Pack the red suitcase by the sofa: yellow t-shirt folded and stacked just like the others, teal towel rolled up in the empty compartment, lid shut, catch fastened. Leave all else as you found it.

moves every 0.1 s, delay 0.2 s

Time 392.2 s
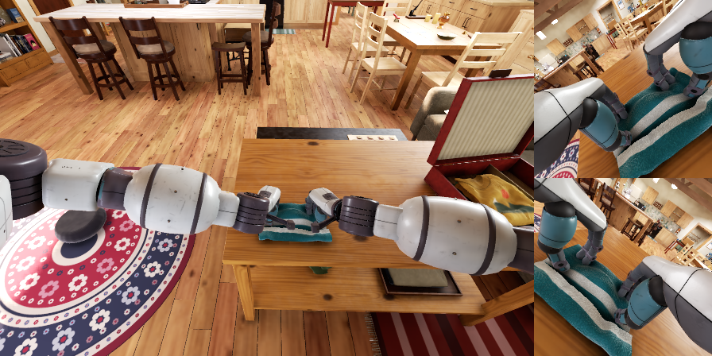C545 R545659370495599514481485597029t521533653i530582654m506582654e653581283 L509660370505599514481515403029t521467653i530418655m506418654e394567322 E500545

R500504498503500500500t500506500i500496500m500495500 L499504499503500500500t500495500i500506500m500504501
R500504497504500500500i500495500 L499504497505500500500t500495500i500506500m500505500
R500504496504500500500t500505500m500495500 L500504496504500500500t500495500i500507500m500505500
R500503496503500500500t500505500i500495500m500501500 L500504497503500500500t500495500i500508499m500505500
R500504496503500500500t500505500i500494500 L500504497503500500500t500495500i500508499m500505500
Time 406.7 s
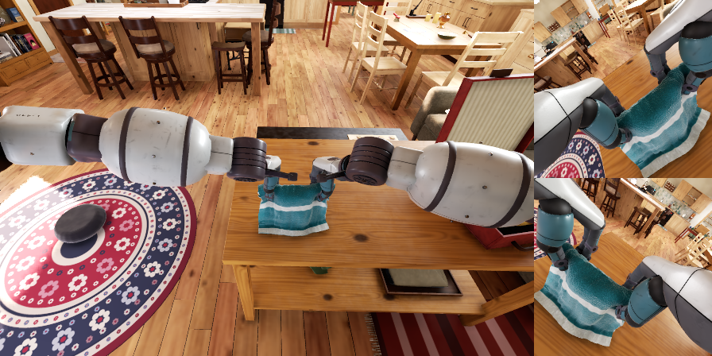C545 R545631373495600499481500598010t522541652i529571654m506572654e653567289 L508632374505600500481501402014t522464654i530429656m506429655e391545323 E500545

R500477501 L500478500499500500500t499494499m500503499e498487499
R500480501 L500480501e498488499
R500485501 L500486501
R500490500 L500491501
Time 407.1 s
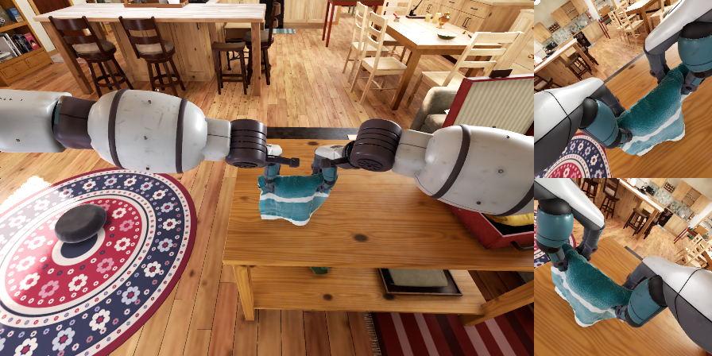C545 R545621374495600499481500598010t522541652i529571654m506572654e654562290 L509622374505600499481500402015t522464654i529429656m506430655e390538323 E500545

L500495500
L500497500
Lt499494499
hold
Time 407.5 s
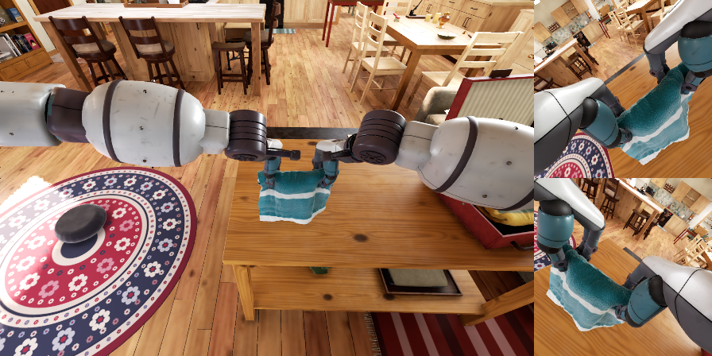C545 R545618374495600499481500598010t522541652i529571654m506572654e654561290 L509619374505600499481500402014t522464654i529429656m506430656e390537323 E500545

hold
hold
hold
hold
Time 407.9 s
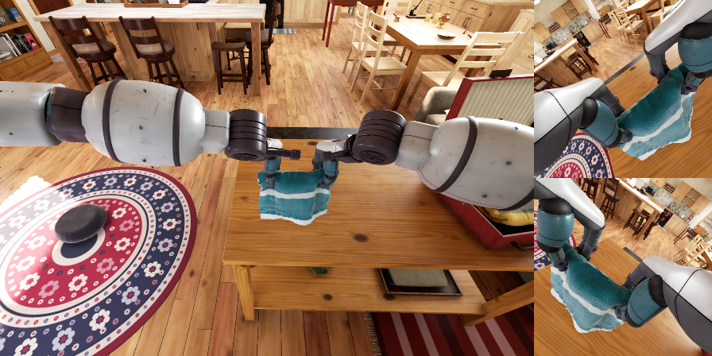C545 R545618374495600499481500598010t522541652i529571654m506572654e654561290 L509619374505600499481500402015t522464654i529429656m506430656e390537323 E500545

hold
hold
R500496501 L500496501
R500491502 L500491502
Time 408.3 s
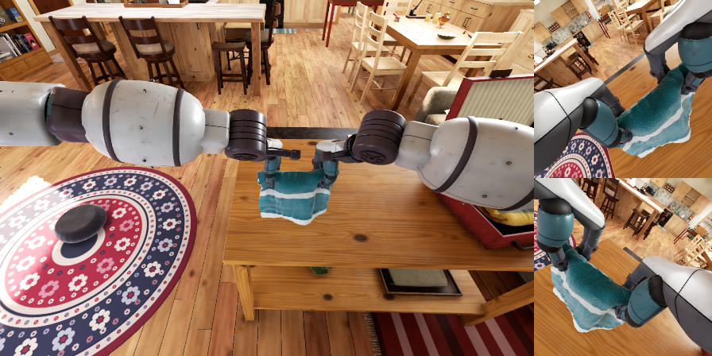C545 R545618374495600499481500598010t522541652i529571654m506572654e654561290 L509619374505600499481500402015t522464654i529429656m506430656e390537323 E500545

R500484503 L500485503
R500480503 L500481503
R500476504 L499477503e498485498
R500475504 L499475504e499482498
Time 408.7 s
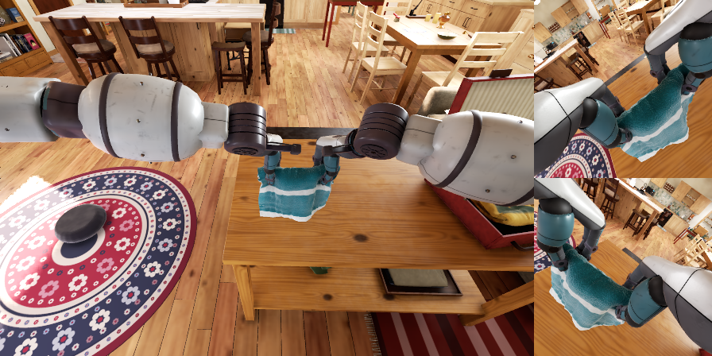C545 R545613375495600499481500598010t522541652i529571654m506572654e654559291 L509614375505600499481500402015t522464654i529429656m506430656e390535322 E500545

R500477504 L500476504
R500480504 L500480504
R500486503 L500485503
R500489502 L500490502
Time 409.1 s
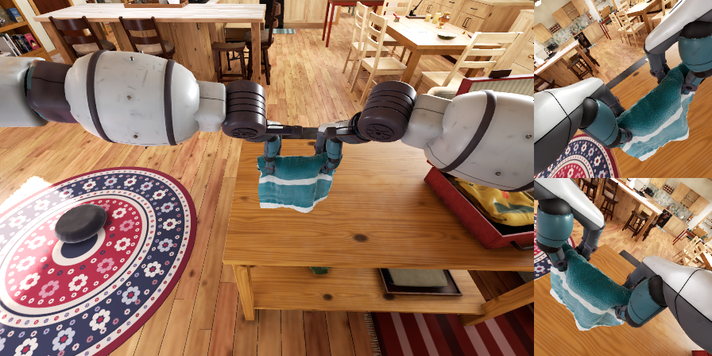C545 R545604377495600499481500598010t522541652i529571654m506572654e654556293 L509605377505600499481500402015t522464654i529429656m506430656e389529322 E500545

hold
L500498500
R500500500
hold
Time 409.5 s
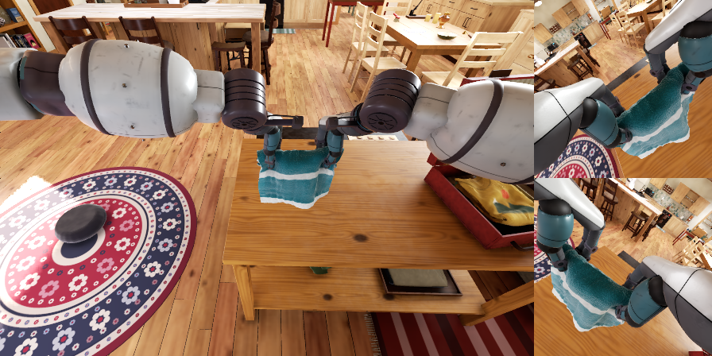C545 R545601377495600499481500598010t522541652i529571654m506572654e653555293 L509602378505600499481500402015t522464654i529429656m506430656e389528322 E500545

hold
hold
B500498499
B501496497
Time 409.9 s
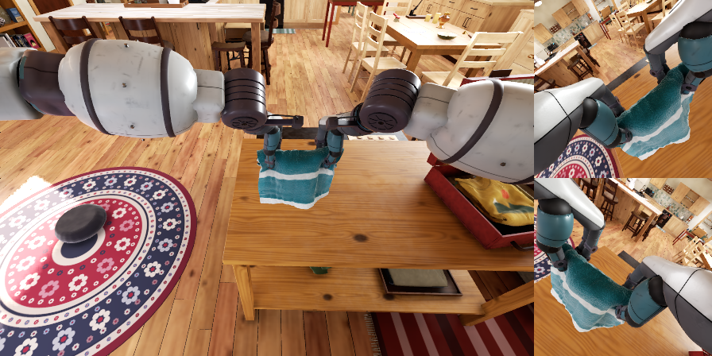C545 R545601377495600499481500598010t522541652i529571654m506572654e653555293 L509602378505600499481500402015t522464654i529429656m506430656e389528321 E500545

B502493495
B503490493
B503487492
B504485490
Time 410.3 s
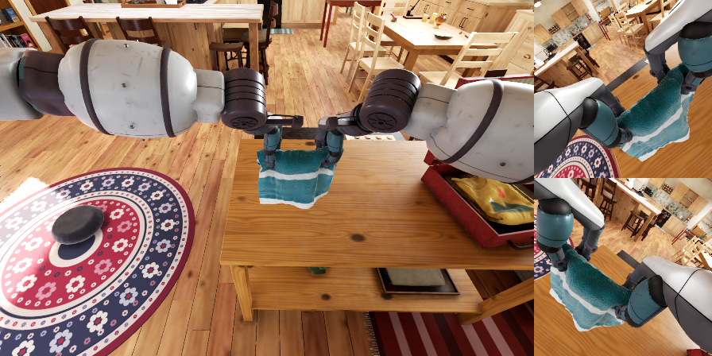C545 R545601377495600499481500598010t522541652i529571654m506572654e654555293 L509602378505600499481500402015t522464654i529429656m506430656e390528322 E500545

B505483488
B505480486
B505477485
B506475484
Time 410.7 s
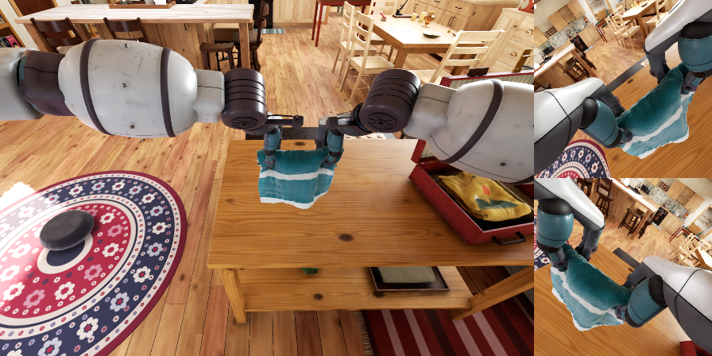C545 R545601377495600499481500598010t522541652i529571654m506572654e652555294 L509602378505600499481500402015t522464654i529429656m506430656e388528321 E500545

B507473482
B508470480
B508468479
B508466478
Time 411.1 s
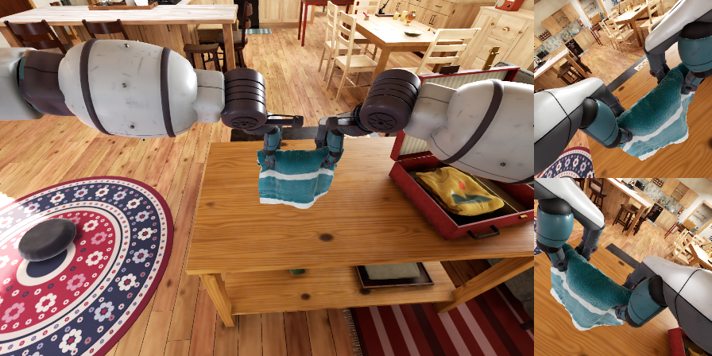C545 R545601377495600499481500598010t521541652i529571654m506572654e654555293 L509602378505600499481500402014t522464654i529429656m506430655e390528322 E500545

B508465476
B509463475
B509462474
B510461474
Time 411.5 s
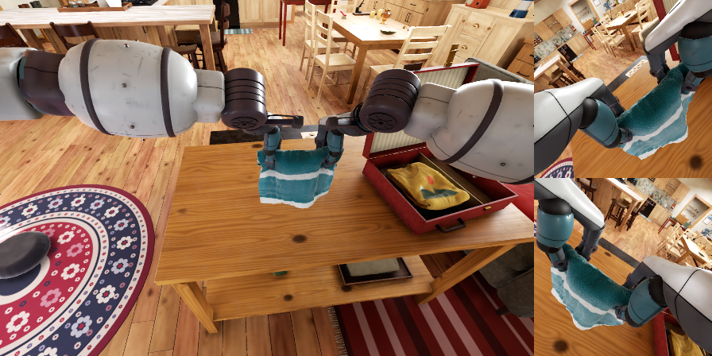C545 R545601377495600499481500598010t521541652i529571654m506572654e651555294 L509602378505600499481500402014t523464655i529429656m506430655e386528320 E500545

B510459473
B510458472
B510457472
B510457471
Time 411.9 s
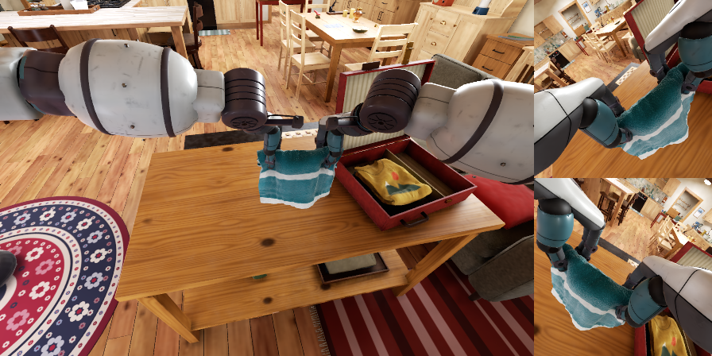C545 R545601377495600499481500598010t521541652i529571654m506572654e654555293 L509602378505600499481500402014t523464655i529429656m506430655e390528321 E500545

B511456471
B511456470
B511456471
B510456471
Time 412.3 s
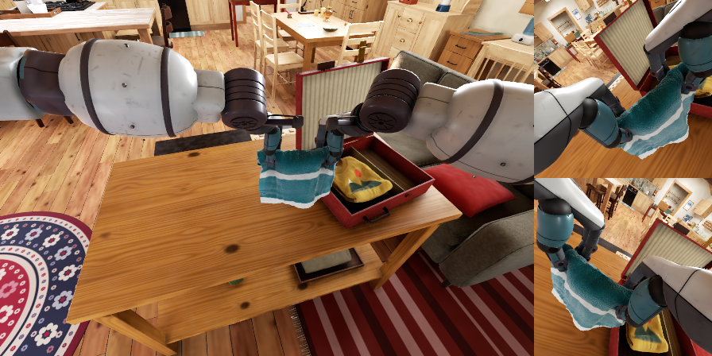C545 R545601377495600499481500598010t521541652i529571654m506572654e653555293 L509602378505600499481500402014t523464655i529429656m506430655e389528322 E500545

B510456471
B510457471
B510457471
B510458472
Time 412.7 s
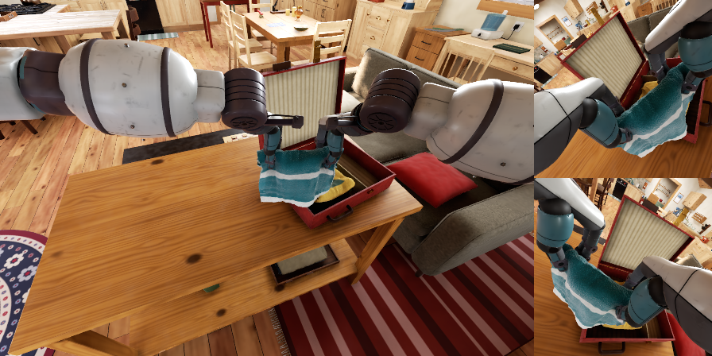C545 R545601377495600499481500598010t521541652i529571654m506572654e653555293 L509602378505600499481500402014t523464655i529429656m506430655e389528322 E500545

B510459472
B510460473
B509461474
B509463475
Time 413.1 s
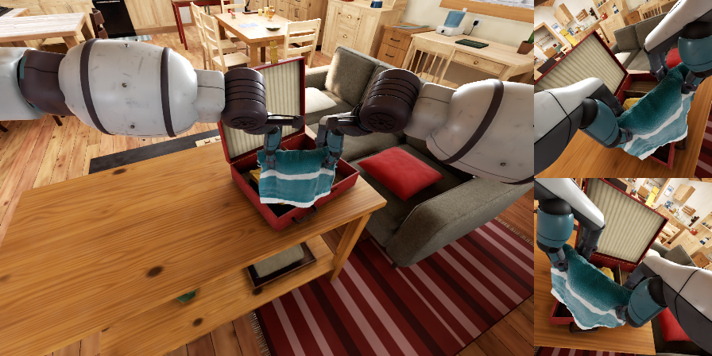C545 R545601377495600499481500598010t520541652i529571654m506572654e653555293 L509602378505600499481500402014t523464655i529429656m506430655e389528321 E500545

B509464476
B509466477
B508468479
B507470480
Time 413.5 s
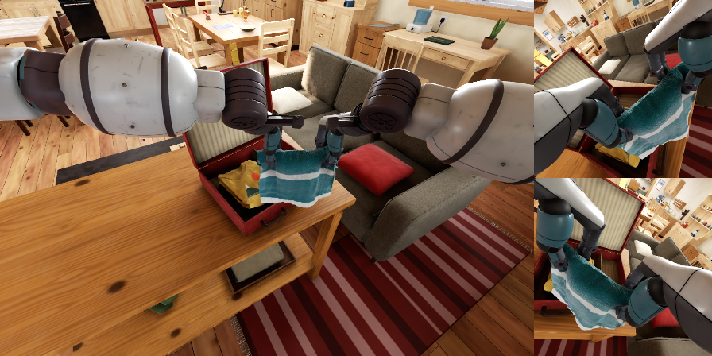C545 R545601377495600499481500598010t520541652i529571654m506572654e653555293 L509602378505600499481500402014t523464655i529429656m506430655e389528322 E500545

B507472481
B506474483
B506477485
B505479486
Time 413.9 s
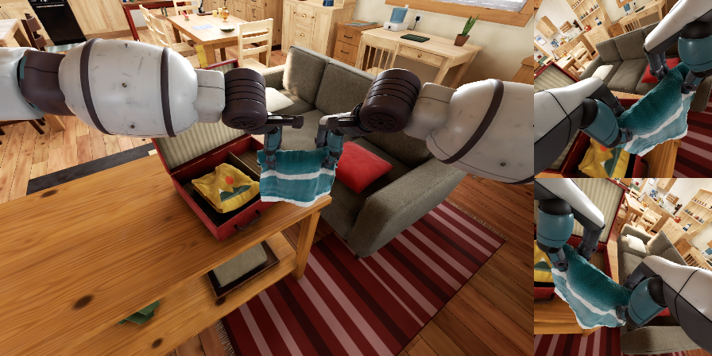C545 R545601377495600499481500598010t520541652i529571654m506572654e653555293 L509602378505600499481500402014t523464655i529429656m506430655e389528322 E500545

B505481487
B504484489
B503487491
B503490493
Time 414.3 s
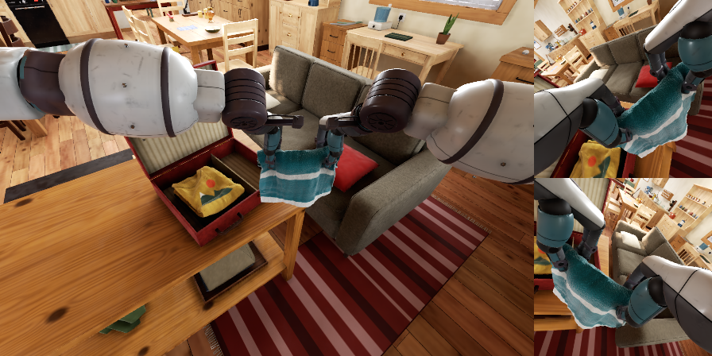C545 R545601377495600499481500598010t520541652i529571654m506572654e653555293 L509602378505600499481500402014t523464655i529429656m506430655e389528321 E500545

B502492495
B502495497
hold
hold
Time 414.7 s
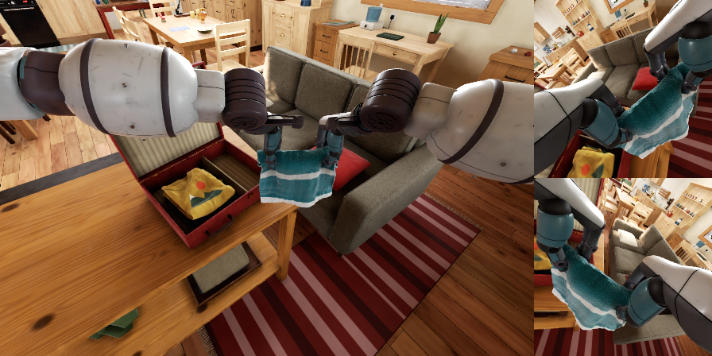C545 R545601377495600499481500598010t520541652i529571654m506572654e653555293 L509602378505600499481500402014t523464655i529429656m506430655e389528321 E500545

hold
hold
hold
hold
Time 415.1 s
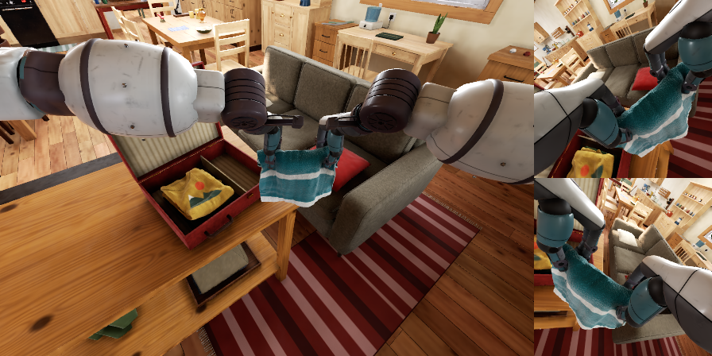C545 R545601377495600499481500598010t520541652i529571654m506572654e654555293 L509602378505600499481500402014t523464655i529429656m506430655e389528322 E500545

hold
hold
hold
hold
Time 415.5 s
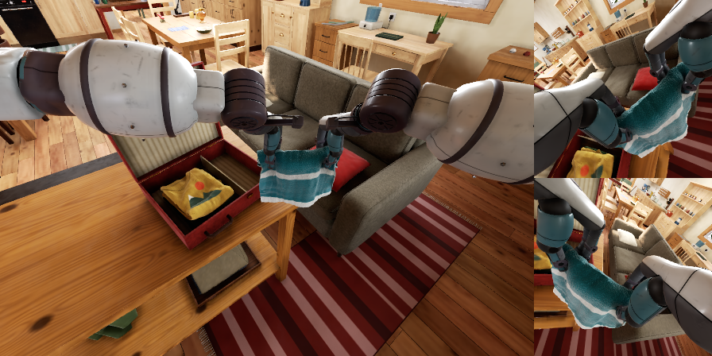C545 R545601377495600499481500598010t520541652i529571654m506572654e653555293 L509602378505600499481500402014t523464655i529429656m506430655e389528321 E500545

hold
hold
hold
hold
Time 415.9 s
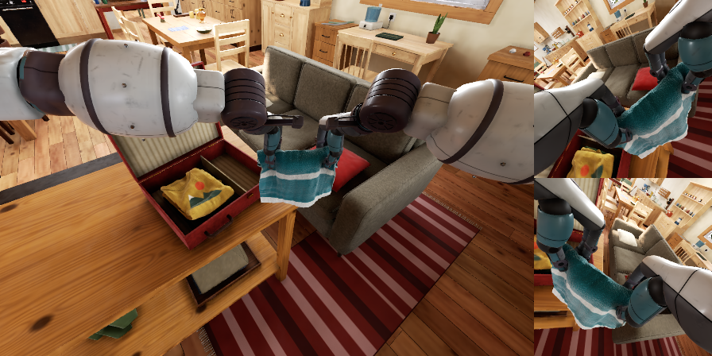C545 R545601377495600499481500598010t520541652i529571654m506572654e653555293 L509602378505600499481500402014t523464655i529429656m506430655e389528322 E500545

hold
hold
hold
hold
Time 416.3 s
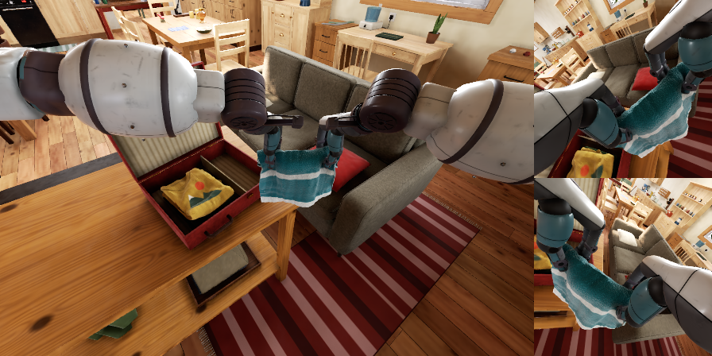C545 R545601377495600499481500598010t520541652i529571654m506572654e653555293 L509602378505600499481500402014t523464655i529429656m506430655e389528321 E500545

hold
hold
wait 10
R499500504500501500500 L499500505500501500500
R497500508501503500500 L497500512501503500500
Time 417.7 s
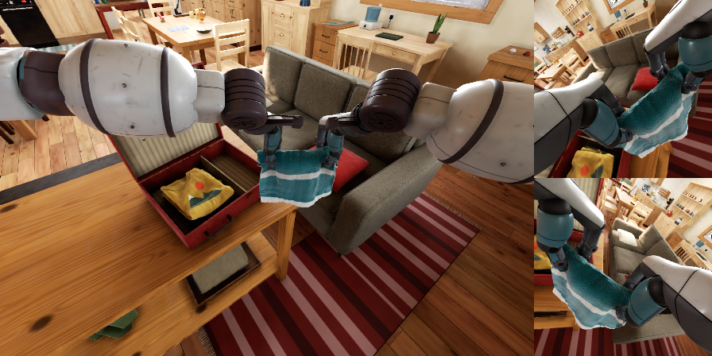C545 R545601377495600499481500598010t520541652i529571654m506572654e653555293 L509602378505600499481500402014t523464655i529429656m506430655e389528322 E500545

R495500514502505500500 L495500520502505500500
R494500518502506499500 L494500525502506499500
R493500521502507499500 L493500530502507499500e497501498
R492500523503508499500 L492500533503507499500e499499499
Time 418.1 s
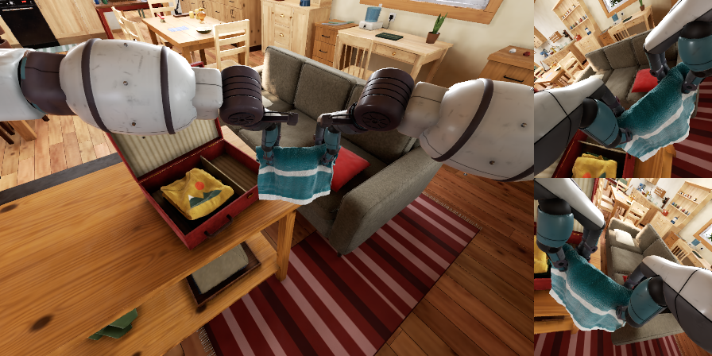C545 R543601382495600501487498599010t520541652i530571654m506572654e650556297 L507602384505600500475502403014t523464655i529429656m506430655e388529321 E500545

R491500524503508500500 L492500534503508500500
R490501524503508500500 L492501534503508500500
R490500524504508499500 L492500535503508499500
R489501524504508499500e481501519 L491500535504508499500
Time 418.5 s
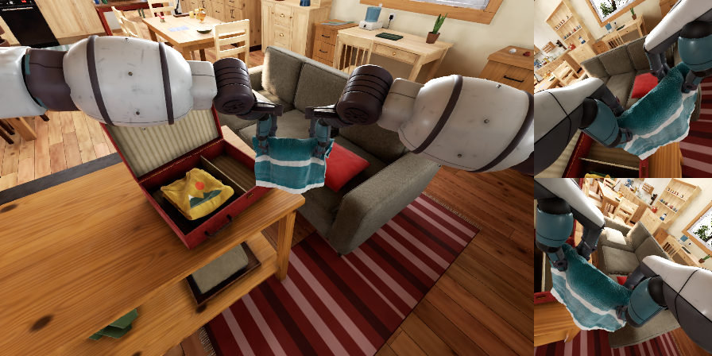C545 R540601392496600505497495600010t520541652i530571654m506572654e644557304 L504602398505600503465505406014t523464655i529429656m506430655e388529321 E500545

R488500524503508499500 L491500534504508499500e501503501
R488500524503508499500 L491500533504508499500e503502502
R488500523504508499500 L492500534504508498500e503505502
R488502523504508498500 L491502534503508498500e504508503
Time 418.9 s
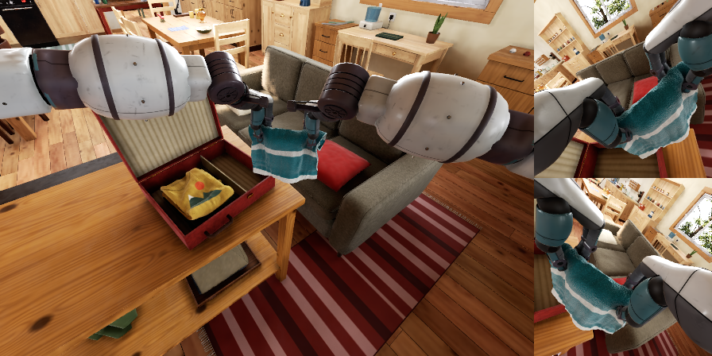C545 R536601401498600509508491599010t520541652i530571654m506572654e636558311 L501602412507600507455509411014t523464654i529429656m506430655e389530322 E500545

R488503524504509498500 L491502535504508498500e506508504
R487502524504509498500 L491502535504508498500e508508505
R486503524504508498500 L491503534504508498500
R485503523504508498500 L491504533504509498500
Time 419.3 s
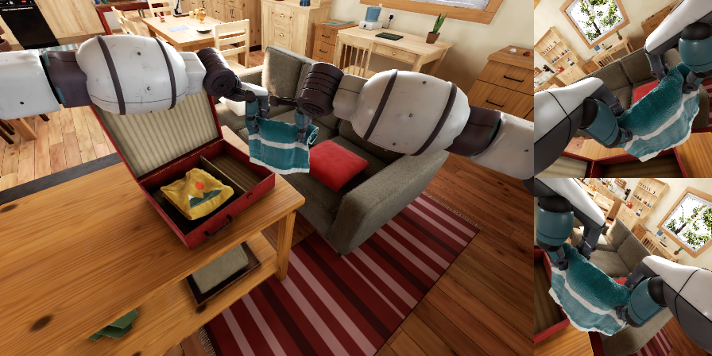C545 R531602411501599514520486597010t519541652i530571654m506572654e626559319 L498603426510599510445514417014t523464654i529429656m506430655e392534324 E500545

R484504524504508498500 L489504533504509498500
R483504524504509498500 L487505533504508499500
R482505524504508498500 L485505532504507499500
R481506524504507498500 L484506532504507498500
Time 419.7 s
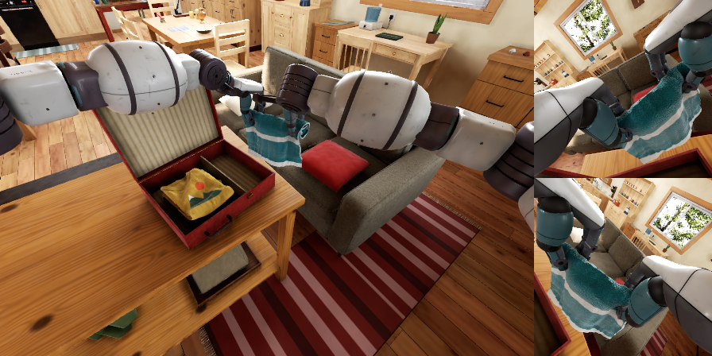C545 R525604421505598518530481594009t519541652i530571654m506572654e614561326 L494605439514598513436519425014t523464654i529429656m506430655e396541326 E500545

R480508524503506498500e466501515 L482507531503506498500
R478510523503506498500e465501515 L483510530503506498500
R478512522503506498500e463503513 L483512529503506499500
R478516519503507498500e463508511 L484518526503507499500
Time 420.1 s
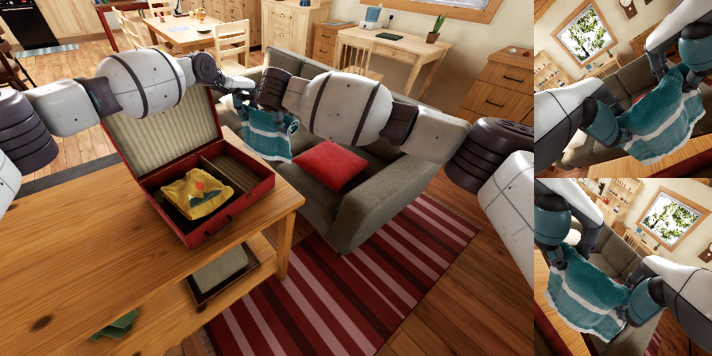C545 R518606429509597521537478590009t519541652i530571654m506572654e603562330 L488607450517597515431523431014t523463654i529429656m506430655e401549328 E500545

R482523513503507499500e468511507 L488522520503507499500
R487530505502506500500e476515504 L491530511501506500500
R492530501501504500500 L495530505501504501500
R495525499500503500500 L497524502500503501500
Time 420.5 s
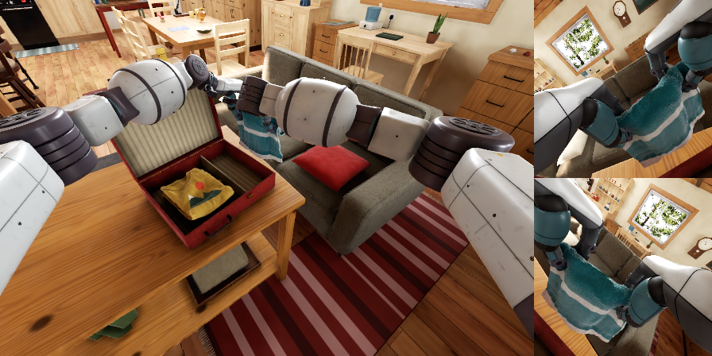C545 R510615436513597523545474585009t519541652i530571654m506572654e587566335 L482616459521597515425526439014t523463654i529429656m506430655e413561331 E500545

R496519498500502500500 L498519500500502501500
R497512498 L499512500
R499507498500501500500 L499507499
hold
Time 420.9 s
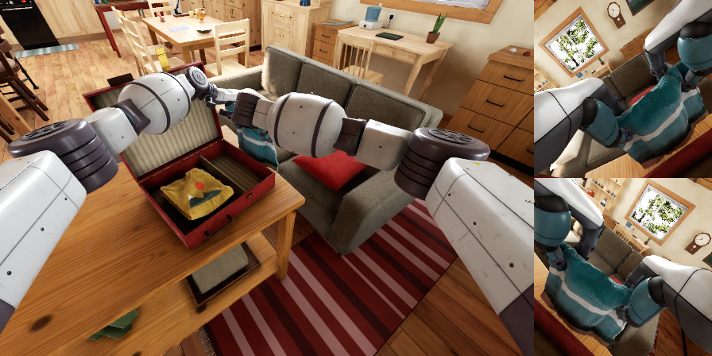C545 R508623436513597522548474584009t519541652i530571654m506572654e583570334 L481624460521597515423526441014t523463654i529429656m506430655e418565332 E500545

hold
hold
hold
hold
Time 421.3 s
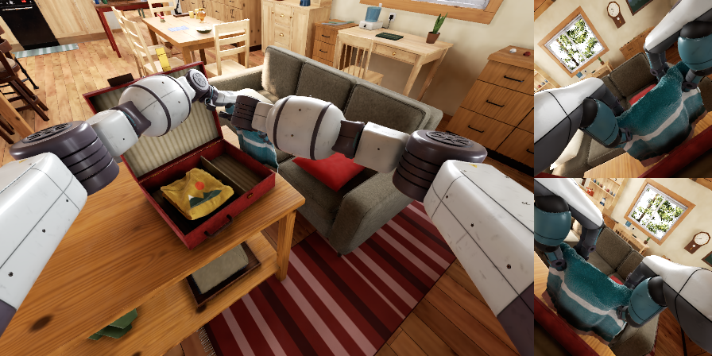C545 R508624435513597522549474584009t519541652i530571654m506572654e583571334 L481625460521597515423525441014t523463654i529429656m506430655e417566332 E500545

hold
L500500500500501500500
R500500500
R499502499499500501500 L499502499
R497504497 L497504498499500501500
R494507495499501502500 L495508496498501502500
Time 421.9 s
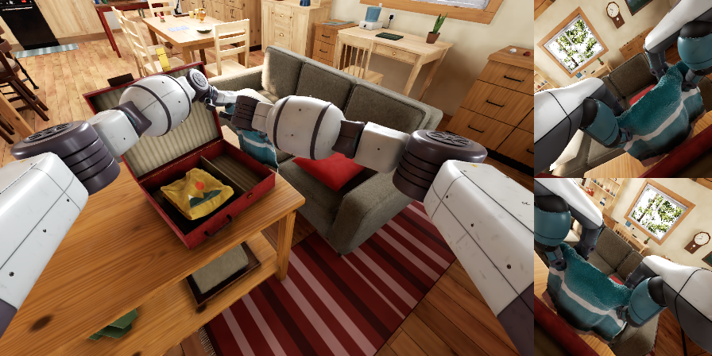C545 R508624435513597522548474584009t519541652i530571654m506572654e583571334 L481625460521597515423525442014t523463654i529429656m506430655e418566332 E500545

R492510492498502502500 L494509494e496499499
R491512490498502502500 L492512491498502502500
R489513489497502502500 L490512490497502502500
R488512487497502502500 L490512488497502503500
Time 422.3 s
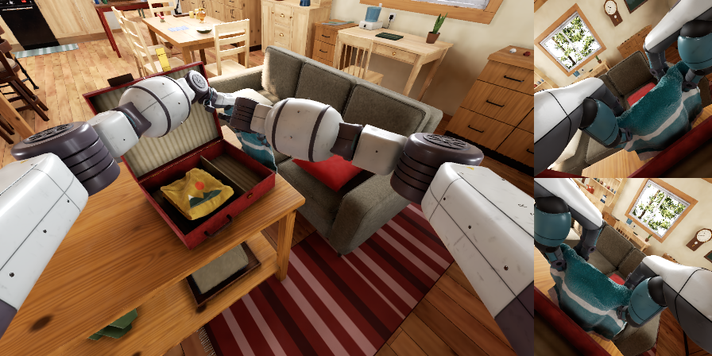C545 R505627433511598519550478584009t519541652i530571654m506572654e581573334 L479628458519597513422523442014t523464654i529429656m506431655e416566331 E500545

R488511487497502503500e495505500 L489511488497502503500
R487508487497501504500 L488509487496501504500
R487507486496501504500 L487507486496501504500
R486505486495500504500 L487505486496500504500
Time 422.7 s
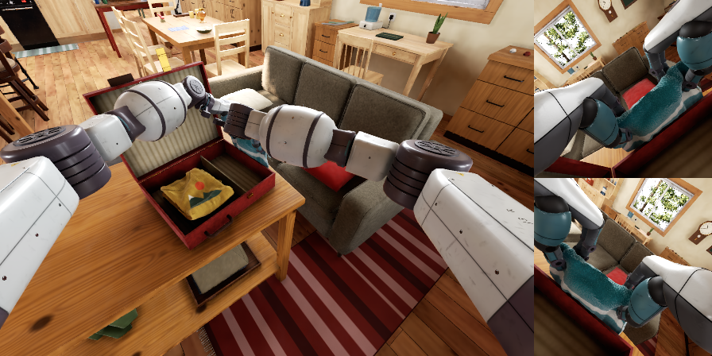C545 R501632428508598516553483583009t519541652i530570654m506572654e580576334 L475633453515598508419517443014t523464655i529429656m506431655e412567330 E500545

R486506485495500504500 L486505486495500504500
R486506485495500504500 L486505486495500504500
R487506486496500504500 L486506486495500504500
R487506486496500504500i500493498 L486506485496500504500e487493496
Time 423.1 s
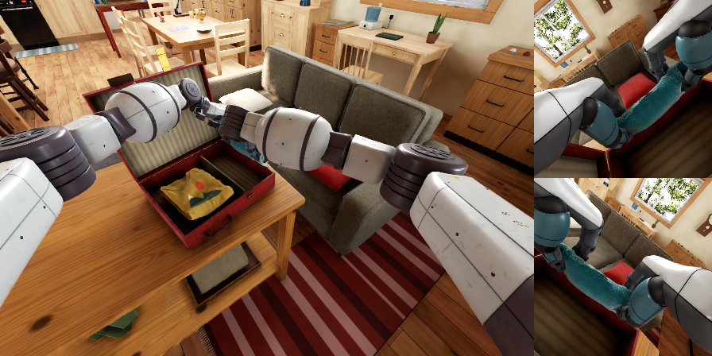C545 R495634422502600509554491584009t519541652i530570653m506572654e578578333 L469635447510600502419509442014t523464655i529429656m506431655e406565328 E500545

R487507486496500504500 L487507486496500504500
R488509487495500505500 L488508487496500504500
R491513489495500505500t503512497 L490514489495500505500
R495515494495500505500m501495499e500507498 L495516493494501505500
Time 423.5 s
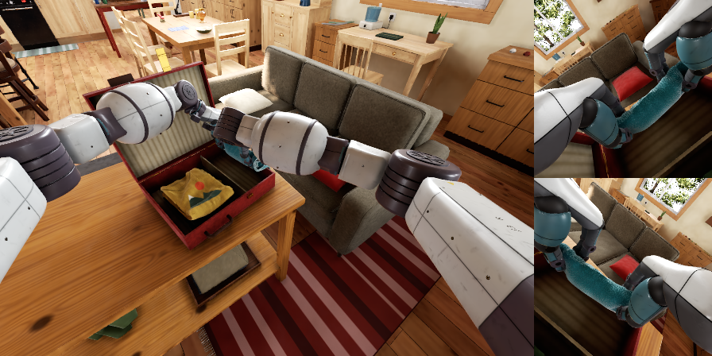C545 R490637416497600504554498584009t519541652i530570654m506571654e577582332 L463638442504600497419502442014t522464655i529429656m506431655e401564326 E500545

R498515498496500504500i500493498 L498514498495501504500
R500513500497500503500 L500512499496500503500
R500510499498500502500m500495498 L500509500498500503500
Ri499493498 L500505500
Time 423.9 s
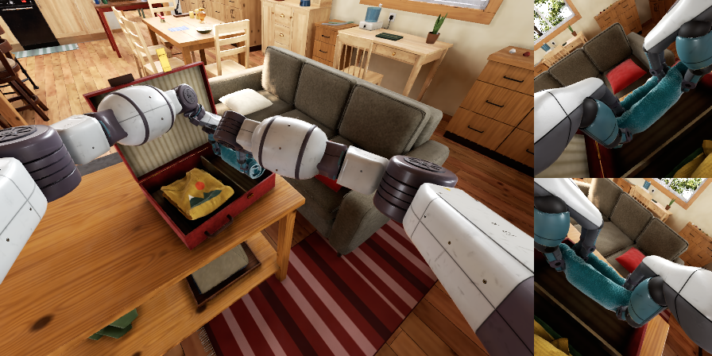C545 R487643413491600498554507584009t519540652i530569654m506571654e577585331 L461644439499600491418493443014t522464655i529429656m506431655e405565327 E500545

R500501500
hold
Rt503512497i500494498m500495499
Rt503511497
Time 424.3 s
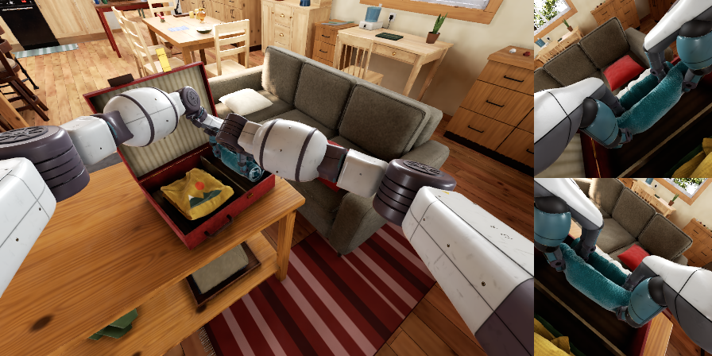C545 R487645413490599497554508584009t519540653i530569654m506570654e577585331 L461646439497599489418491443014t522464655i529429656m506431655e406565328 E500545

hold
Rt503511498i500495499
R500501500t503510498m500496499 L500501500
R500503500499500501500t503509498i499496499m500497499 L500503500499500501500
R501506500498500502500 L500506500498500501500
R501508501497501503500t502507499i499497499 L501508501498500502500
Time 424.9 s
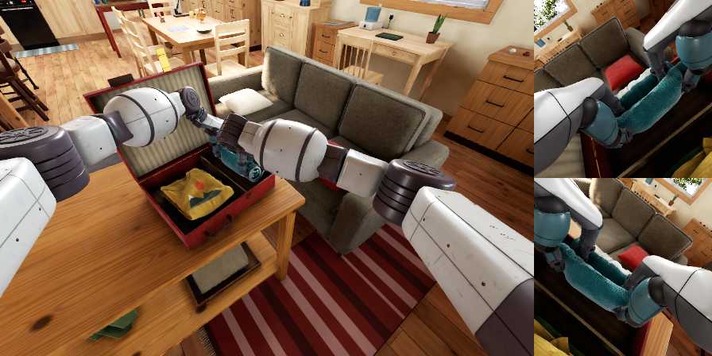C545 R487645413489599496553509584010t519539653i530569655m506570655e577586331 L461646439496599489419491443014t522464655i529429656m506431655e407565328 E500545

R502511501497501503500t502506499i500498499 L501510501497500503500
R501512501497500503500t502505499 L502512501497500504500
R501513501497500503500m500498499 L501513501497500503500
R501512501498500503500t502505499i500498499 L501513501497500503500
